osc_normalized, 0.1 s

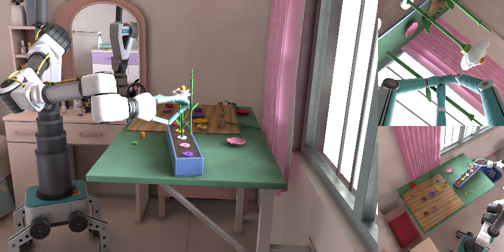R 429 -717 986, 93 36 -9, 4 17 98, 0, tips 0 -5 198, 4 2 199, -6 3 199. Base. Camera 22 -1792 1253, 35 89 -28, 93 -36 2

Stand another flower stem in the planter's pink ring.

[-0.006, 0.017, -0.024, 0.000, 0.000, 0.000, 0.81, 0.000, 0.000, 0.000, 0.000, 0.000, 0.000, 0.000, 0.000, 0.000, 0.000, 0.000, 0.000]
